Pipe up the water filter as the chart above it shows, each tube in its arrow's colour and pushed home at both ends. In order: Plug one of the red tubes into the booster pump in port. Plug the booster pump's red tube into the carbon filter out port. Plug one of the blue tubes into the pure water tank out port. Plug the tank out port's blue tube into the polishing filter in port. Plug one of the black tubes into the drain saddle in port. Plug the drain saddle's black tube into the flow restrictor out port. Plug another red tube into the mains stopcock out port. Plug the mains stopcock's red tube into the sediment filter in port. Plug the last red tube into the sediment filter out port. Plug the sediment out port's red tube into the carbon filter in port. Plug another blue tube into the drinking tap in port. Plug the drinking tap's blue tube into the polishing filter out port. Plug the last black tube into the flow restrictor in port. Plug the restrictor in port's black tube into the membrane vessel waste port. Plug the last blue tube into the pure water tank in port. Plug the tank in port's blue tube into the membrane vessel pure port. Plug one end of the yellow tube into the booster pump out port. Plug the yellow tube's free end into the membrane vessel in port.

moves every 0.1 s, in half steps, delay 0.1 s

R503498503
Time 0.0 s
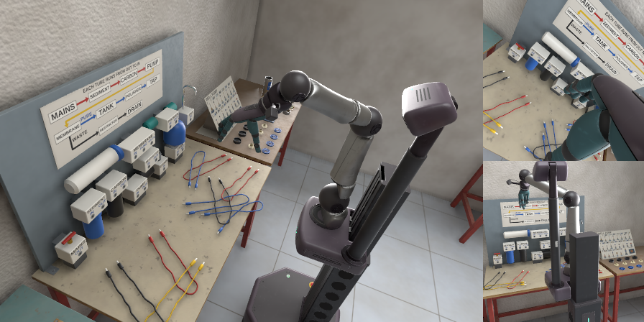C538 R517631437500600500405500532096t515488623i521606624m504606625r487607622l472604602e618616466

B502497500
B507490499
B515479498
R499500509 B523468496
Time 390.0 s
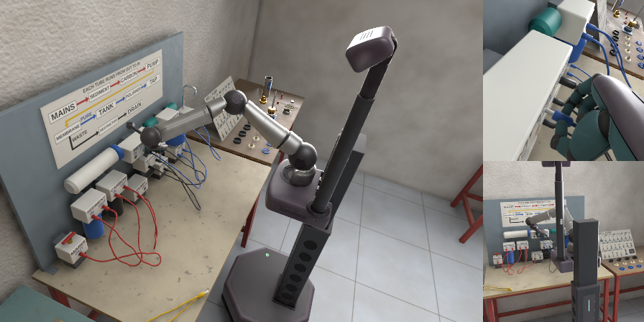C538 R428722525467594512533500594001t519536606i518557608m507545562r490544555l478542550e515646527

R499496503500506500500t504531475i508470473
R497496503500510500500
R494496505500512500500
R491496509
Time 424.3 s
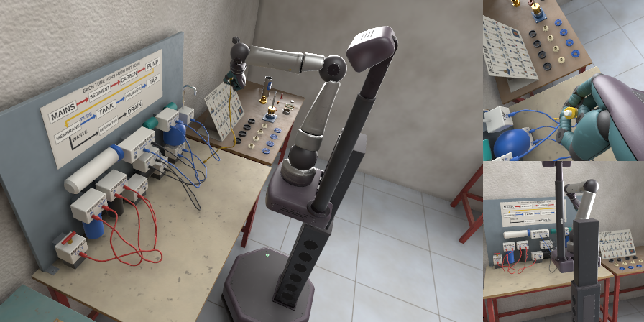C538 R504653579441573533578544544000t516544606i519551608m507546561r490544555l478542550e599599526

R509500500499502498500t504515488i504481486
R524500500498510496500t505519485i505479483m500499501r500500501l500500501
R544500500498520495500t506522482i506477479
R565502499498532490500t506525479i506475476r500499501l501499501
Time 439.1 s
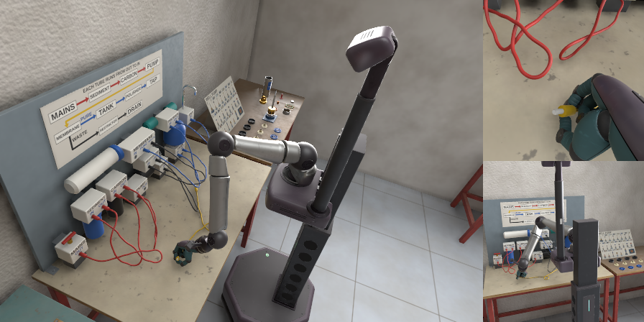C538 R477785429473588461432511573000t516544606i519552608m507545562r490543555l478542550e506667480

R517492391496476500500
R511496392496478500500
R505500390498480501500
R499504391498480501500
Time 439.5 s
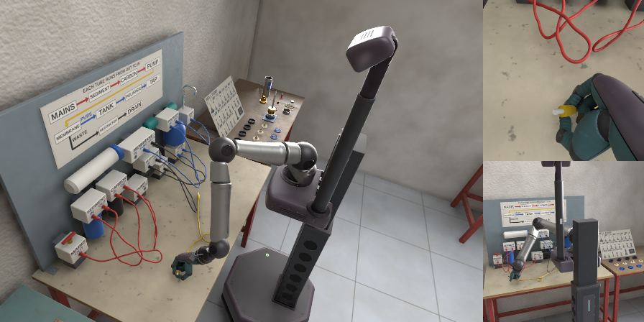C538 R479785412478587457424513564000t516544606i519552608m507545562r490543555l478542550e508668473

R494508391500482500500e516538447
R491510392500482500500
R489514393500482500500
R486514397500484500500
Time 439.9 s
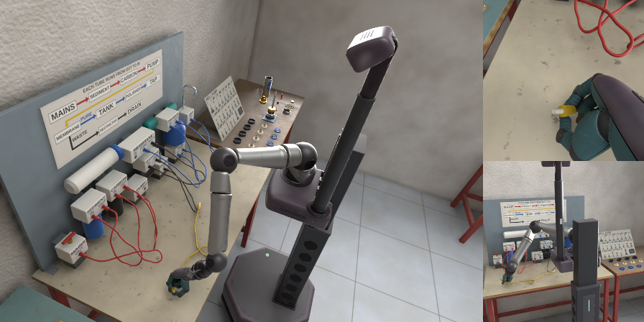C538 R477786395483588455419513557000t516544606i519552608m507545562r490543555l478542550e510674464

R487512414501486502500
R489508432501490502500
R494504459
R499502478498496501500
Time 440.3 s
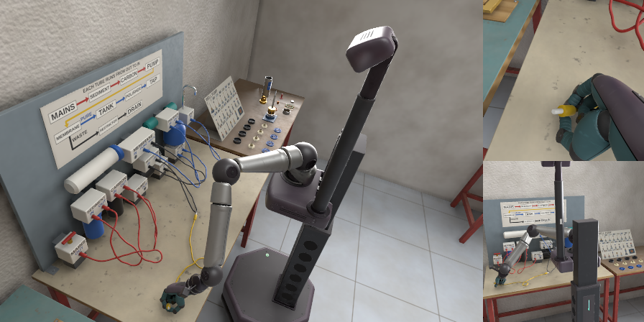C538 R475788383485588455415512551000t516544606i519552608m507545562r490543555l478542550e513680458

hold
hold
hold
hold
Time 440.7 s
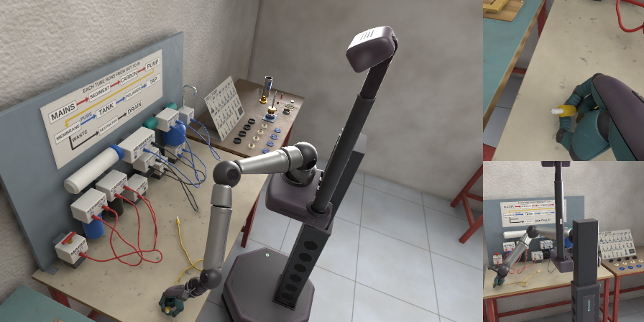C538 R475788382485587454415512551000t516544606i519552608m507545562r490543555l478542550e513680457

hold
hold
R502496504
hold
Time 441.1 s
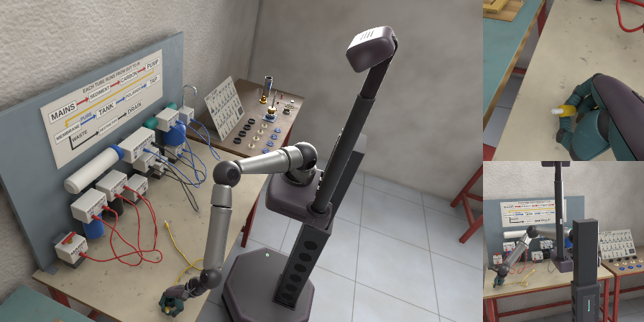C538 R475788382485587454415512551000t516544606i519552608m507545562r490543555l478542550e513680458

hold
hold
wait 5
R503502501t507524478i507474475m499499502r500500501l500500501
R503508501t503507492i502491490m499499505r500497503l501498503
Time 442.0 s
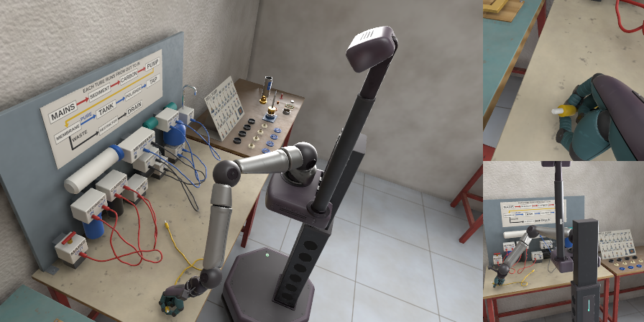C538 R475788382485587454415512551000t516544606i519551608m507545562r490543556l478542550e513680458

R503512501t500485500i498513499m500497508r500498505l501498505
R503512501t500480502i497520500m500498508r500498508l501498507
R499508503t500481504i497523501m500500509
R497506503t500488503i497518500m500502508
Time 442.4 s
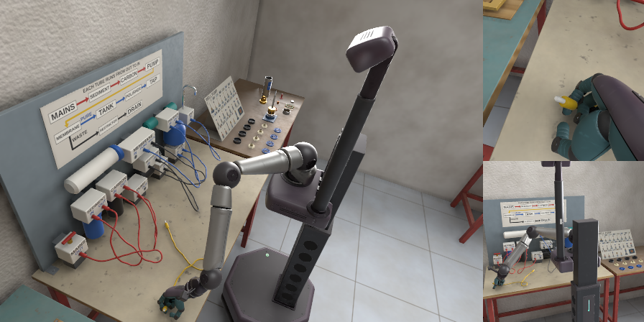C538 R475790382485587454415512551013t517527607i517568608m506543572r490540563l479539557e513681457

R495504504t500495500i498512499r500500502l500500502
R494502507t500498499m500501503r500500502
R494500507i499503499
Ri500500499m499499499
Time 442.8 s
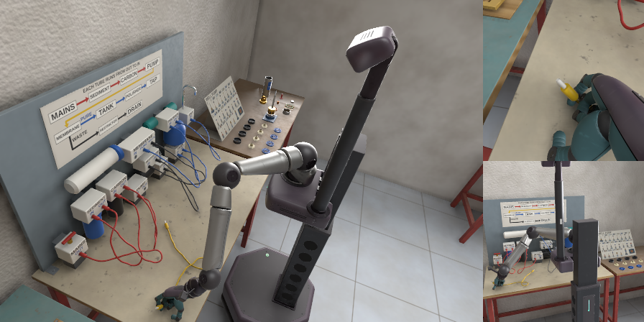C538 R474791383485588454415512550024t517522607i516578607m506545578r490540566l479539559e513682458

R498498505i500498500
Ri500497500m499499498
Ri499497500m500499498
Ri499497500m500499498
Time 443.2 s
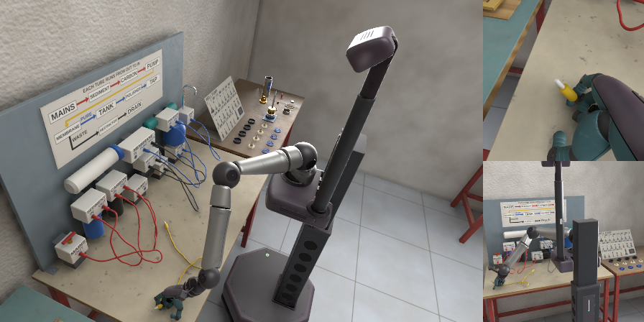C538 R474791383485588454415512551022t517522606i517575608m506544576r490540566l479539559e513682458

Ri499497500m500499498
hold
Ri500498499
hold
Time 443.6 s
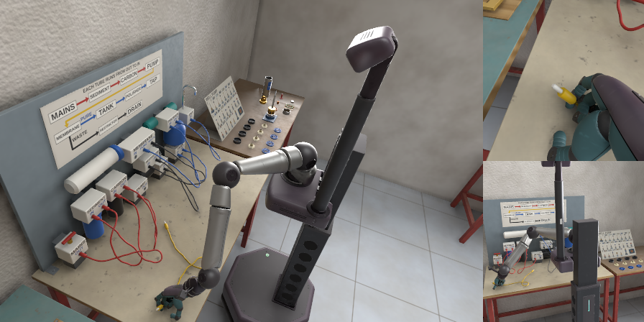C538 R474791384485587454415512551020t517522606i517572608m506543574r490540566l479539559e513682458

Rt500496500i499504499m499500499
R502488499502500505500t499488509i497517513
R502478499507500510500t498486513i497518514
R502472499509500516500i498516512
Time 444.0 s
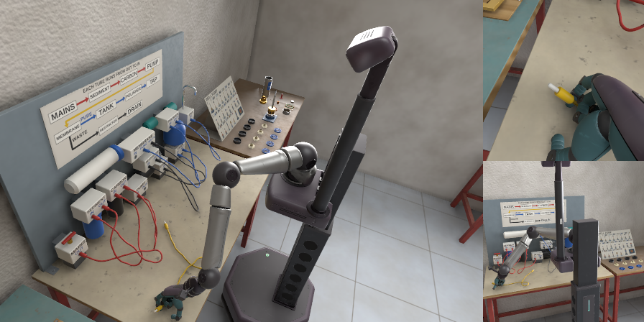C538 R474789383483588455414510551033t516513614i515580618m505543573r490540566l479539559e513680457

R503482501513500518500t498495505i499515505m501500501
R501484502512500521500t500498502
R501484502513500523500i500501500
R503486501513500523500i501495499
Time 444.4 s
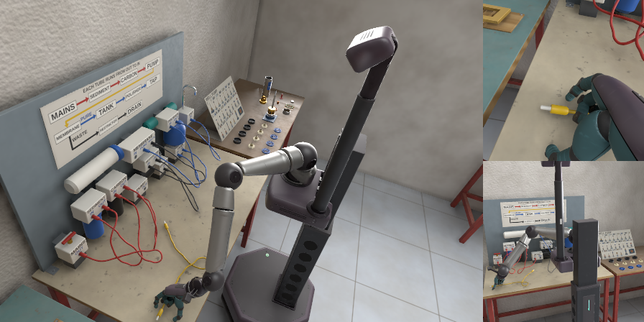C538 R473786384475588460414498551046t515507620i514594623m506543574r490540566l479539559e516679453

R501488502513500525500t500499500i501494498
R501490502513500525500
R499490503513500523500t498500500i500498499
R499492503510500517500
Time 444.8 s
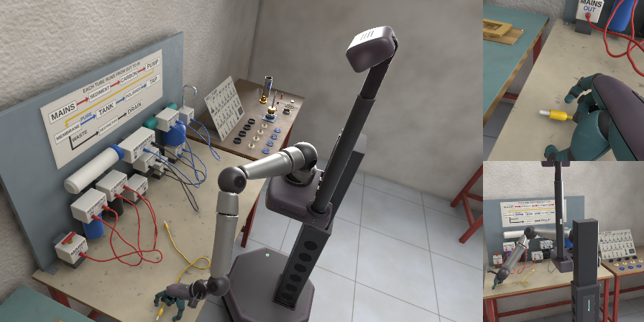C538 R473785384464587466415484550044t515506620i515588621m506543574r490540566l479539559e519680449

Rt499500500
hold
Rt501500500
Rt501500500
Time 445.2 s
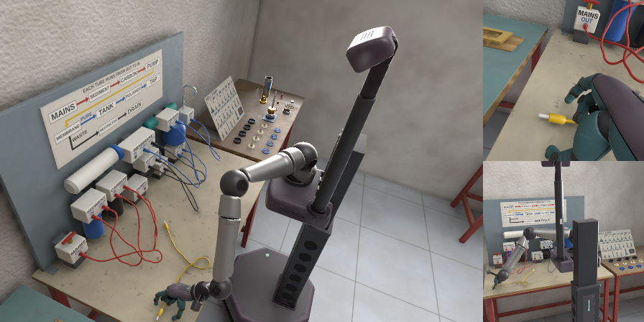C538 R472784384460586469416479550043t514507620i515587621m506543574r490540566l479539559e520681447

hold
R502496504500502500500t501501498i500497495
R493482519499510498500t502509490i502488487
R485462540499520498500t502512487
R476440572497540497500t501510489i502490492
R475424601494558496500t501508494i501492498
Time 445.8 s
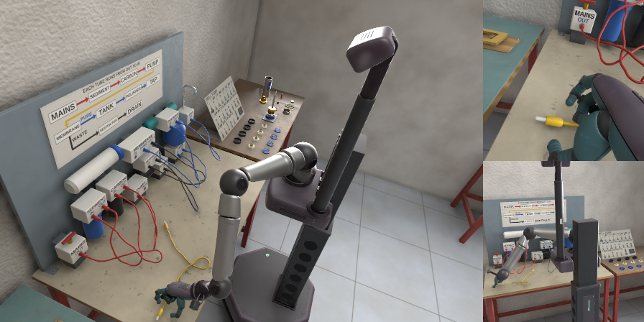C538 R471782387459586471419480554027t516517610i517576609m506543574r490540566l479539559e519678449

R477418624493572494500i500495499
R483418637491580495500i500496500
R485422643491584495500t500501500
R486428644492584497500t500501500
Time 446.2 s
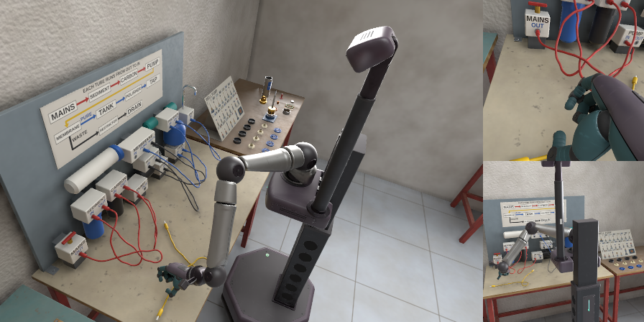C538 R467770406453586483443484580018t517523606i517569608m506543574r490540566l479539559e514669458

R486436644492584497500
R487444646492584497500t500503499i501495498m500500499r500500499l500500499
R487454646491584500500t500502500i500499500m500501500r499500500l501500500
R486462644491586500500i500501500r499500500
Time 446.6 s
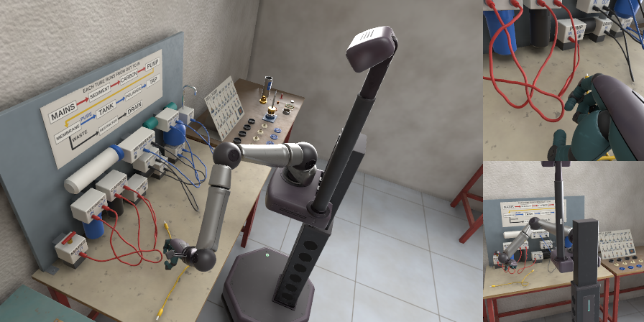C538 R464761428450587500482489598015t517525606i517566607m506543574r490540566l479539559e510664469

R484474643490586502500r500500501l500500501
R483486642490586502500
R480508641491584504500
R477532638494582505500
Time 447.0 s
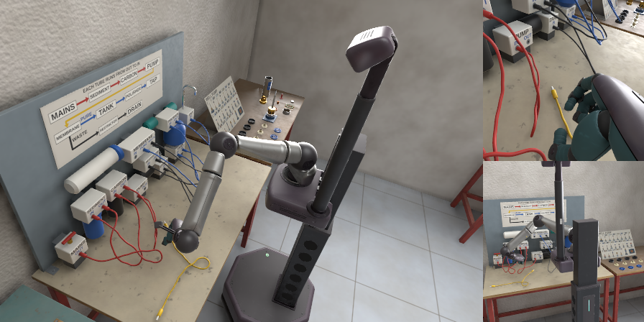C538 R461757450454587517526495596015t517526606i517568607m506544574r490540566l478539560e506663481

R471570625494578505500
R468604609495570504500
R473612580495552504500
R477602552497532503500
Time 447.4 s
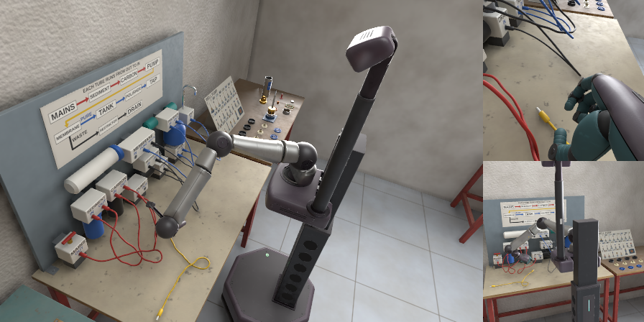C538 R457768469462587531562499579015t517526606i517569607m506544574r490540567l478539560e503676487

R488570527
hold
hold
hold
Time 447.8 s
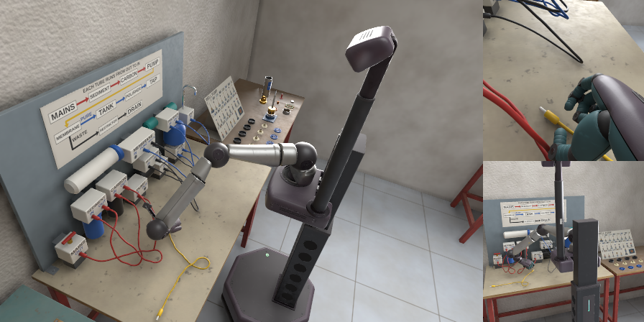C538 R455779474464587535569500572015t517526606i517569607m506544574r490540567l478539560e503684487

hold
hold
R500516520499510498500
R498534538498518496500t500503499i500497499m500499499r500500499l500500499
R496552546496526495500t500501500i500499500m500499500l501500500
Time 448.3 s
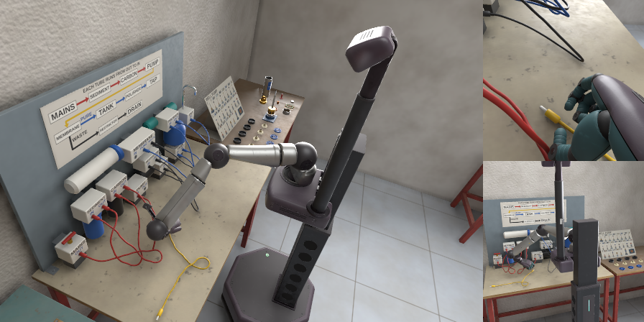C538 R455780475465587535571500571015t517526606i517568607m506544574r490540567l478539560e503686487

R498556538496528495500t501505499i501496499m500500499r500500498l501500499
R500554524t500499500i500500501m500500501r500500501l501500500
R503546512t500500501r500500501
R502538505r500500501
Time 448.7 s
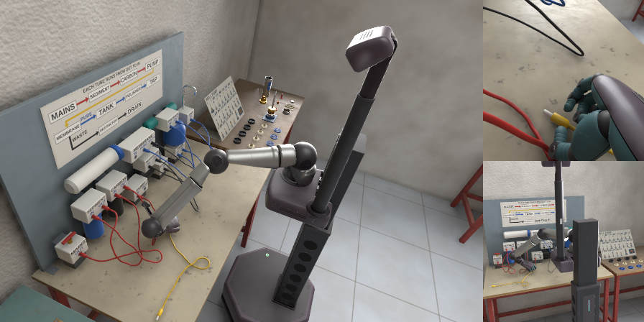C538 R454788480472588537579500561012t518527606i518566607m506543574r490540566l479539559e504695488

R503528503500502500500
R501516502
hold
Rt500499500
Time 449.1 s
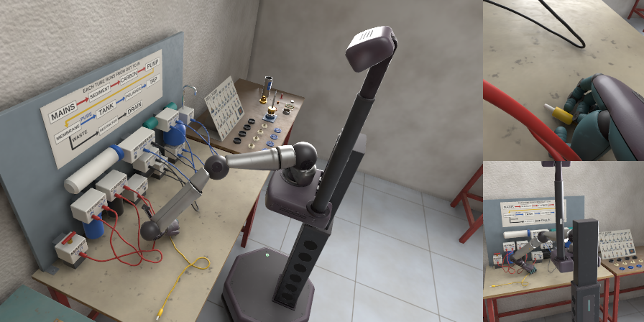C538 R454792481472588538580500560012t517528606i517567608m506543575r490540566l479539559e504698486

hold
hold
Rt500504501i500495500
hold
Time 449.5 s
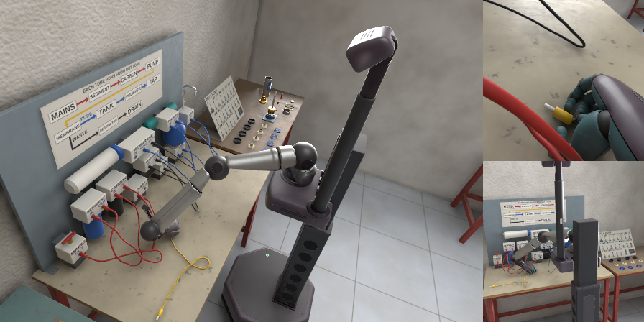C538 R454792481472588538580499560012t518527606i518567608m506543575r490540566l479539559e504698486

R503502501500498500500
Rt500503500i501495500
hold
R505502502500498500500t499502500i500495500
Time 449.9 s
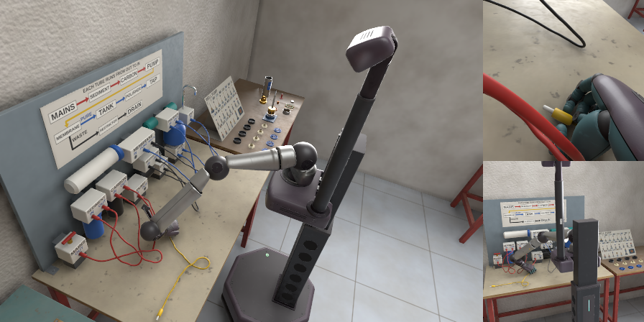C538 R454792481472588538580500560005t518531606i518561608m506543575r490540566l479539559e504698486

Rt499503500i500495500
R503502501500496500500t499502500i500501500
R503502501t500512494i502488493m500500498r500500498l500500499
Rt502525485i505478484m500500497r500500497l500500497
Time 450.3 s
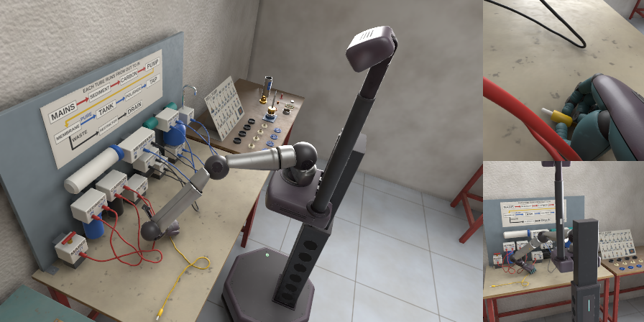C538 R454792481471588537579500561003t518533606i518559608m506543575r490540566l479539559e504698486

R505502502500498500500t504532476i507471475m500500497
R505500502500498500500i507472476m500500497r500500497
Ri507472477m500500497r500500497l501500498
Rt505529478m500500497l501501498
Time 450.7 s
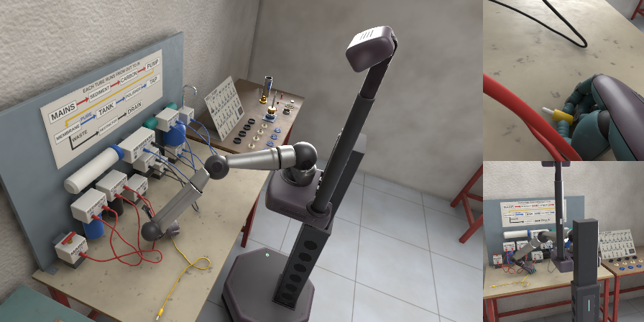C538 R454793481471588537578500562000t518536605i519557606m507543571r490540563l479539557e504697487

R503500501m500500497r500500497l501501498
Ri507471476m500500497r500500497l500500498
hold
Rm500500497r500501497l500500498
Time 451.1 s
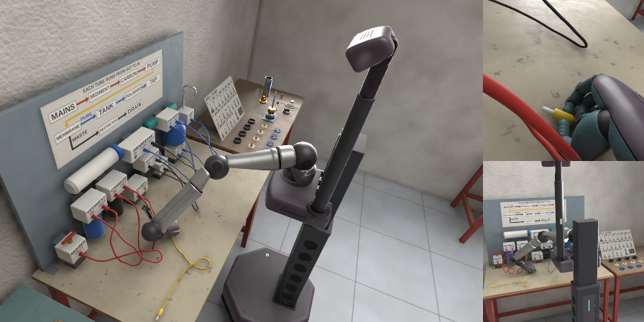C538 R454793481471588537578499562000t518537605i519558607m507543567r490540559l479540554e504697487

hold
R503494501
R503484501m500501498r499501499l500501499
R503468501
R503448501t504525481i507472479m500501498r499501499l500501499
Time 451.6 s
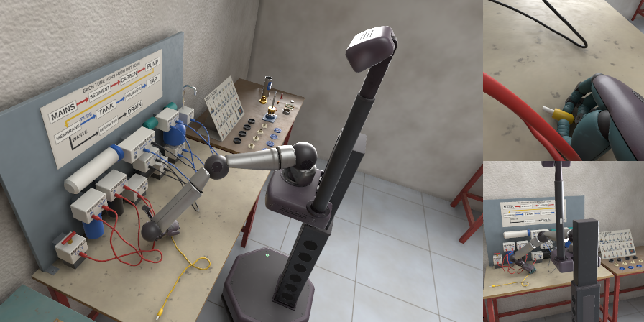C538 R454792481471588537578499562000t518537605i519559607m507544564r490541557l479541552e504696487

R512422497t503521485i506475483m500501498r500501498l500501498
R525400491498496501500t502518489i504478487m500501497
R548378480497492503500t502514492i504482490r500501498
R569366473494486507500t501513493i503484491m500501500r500502499l500501499
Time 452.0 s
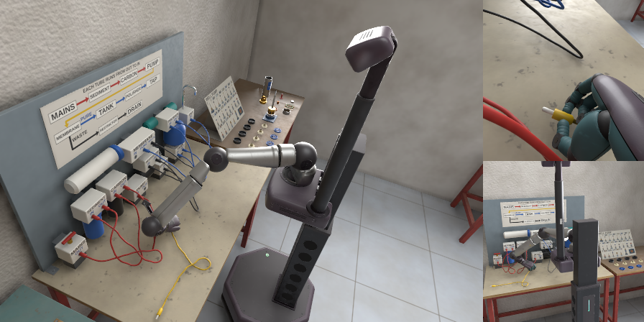C538 R456781480471588536578500563000t518536605i519558607m507545561r490542555l478542550e502684492

R586360468493482510500t502517490i504481488m500500501l500501500
R594362466491476513500t503521487i505478485m500500502r500501501l500500501
R593372478486466517500t503524484i505476482
R579390495480456520500t504526481i506474479
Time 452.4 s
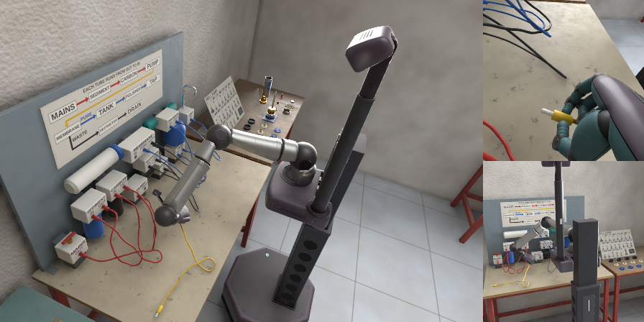C538 R467760474462588529571507570001t517536605i519557607m507546562r490544555l478542550e505660500

R535438533475450522500t505529478i507472476
R486488570472448521500t505530477i507472475
R443534598475454518500
R419560611478460514500t505528479i507472476e519510610
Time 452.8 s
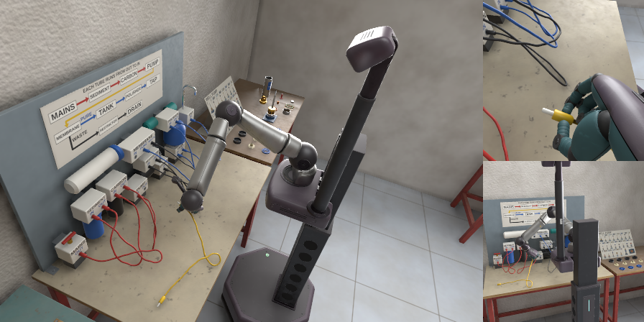C538 R471751478447585507549523584000t517537605i519558607m507546562r490544556l478542551e511647515

R410570615484472509500e510534594
R405576615490480507500t506528477i508470474e502554582
R401576617e497564565
R399580616496494502500e493572552
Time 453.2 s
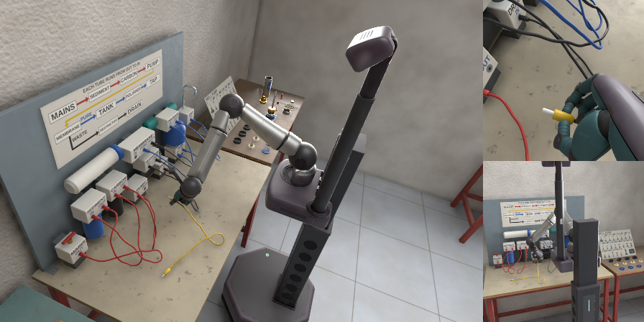C538 R457761494443582492535533588000t517537605i518558607m507546562r490544556l478542551e512653528

R396580615
R399578611
R414566596
R433552576
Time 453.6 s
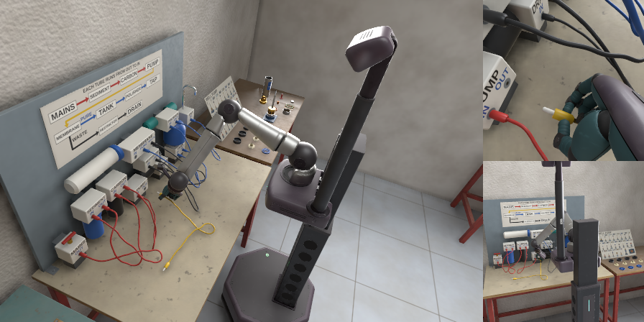C538 R441774511443582490533534588000t517538604i518559607m507546562r490544556l478542551e510664533

R458532548
hold
Rt505526480i507471476
Rt504523484i506473480m500500499r500500499l500500499
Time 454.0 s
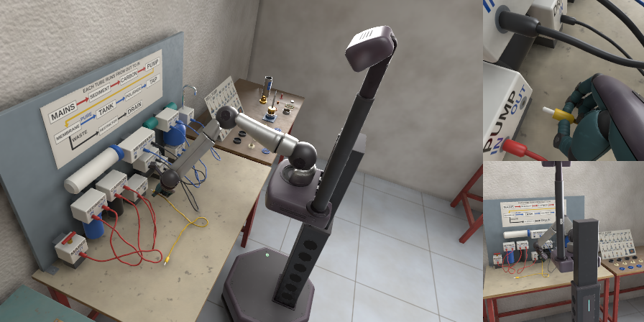C538 R434779519443582490533534588000t517538604i518559607m507546562r490544556l478542551e510669534

Rt504519488i506476484m500501498r499501498l500501498
Rt503516491i504479487
R501498502t503512493i504483490m500500499
R489498505494500487500i503484490m500499501r500500501l501499501
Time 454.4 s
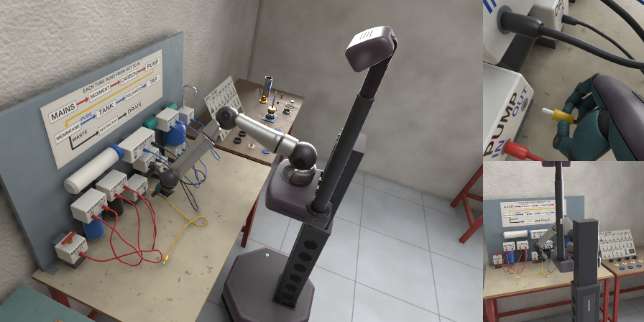C538 R434779519443582490533534588001t517536605i519558607m507546560r489544554l477543549e510669534

R475496509489498472500
R470496511487498471500
R472498511490498478500
R478498510
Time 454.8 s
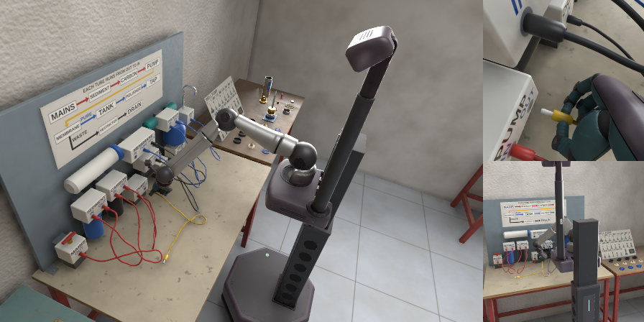C538 R431779520453587486537534587001t518535605i520557607m507545562r490544555l478542550e509673534

R482498508
R484498507
R485498507
hold
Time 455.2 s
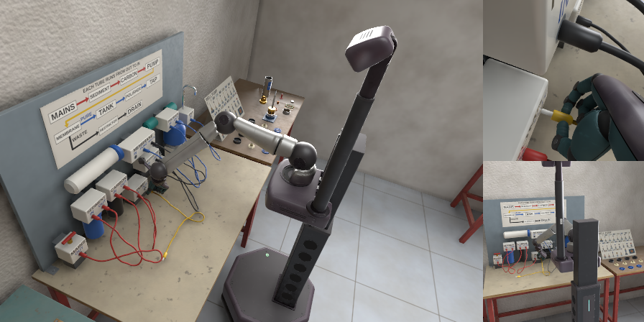C538 R428779521456588485538534586001t517535605i520557607m507545562r490544555l478542550e509675534

Rt503517490i503481487m500500501r500499500l500500501
Rt504521488i503479485
Rt505523485i505476482
Rt506526482i506474479
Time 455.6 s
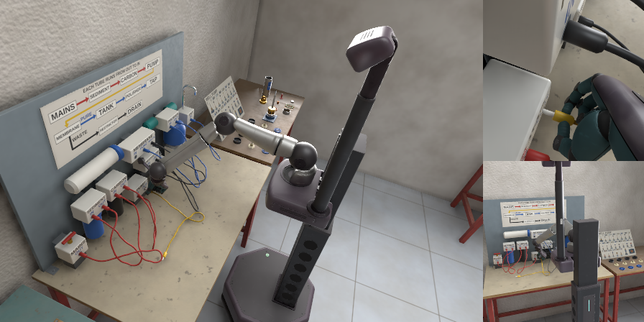C538 R427779521456588485538534586001t516536605i519557607m507545562r490543556l478542551e508676533

Rt507528479i507472476l501500500
Rt507529478i508472475
R503496501
R511496500
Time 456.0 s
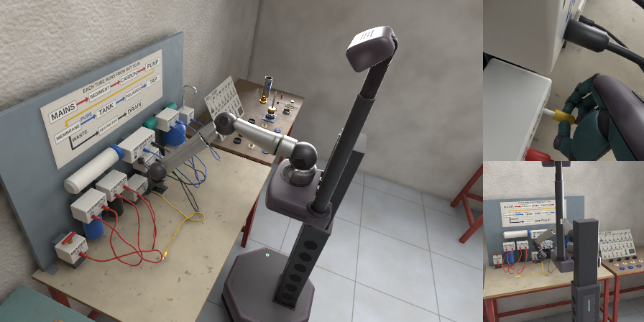C538 R427779521456588485537534586000t516537604i518558607m507545562r490543556l478542551e508676533

R519496498
R524496496
R524498494t505526482i507473478r500501500
Rt505522486i506475482m500500498r500501498l500501499
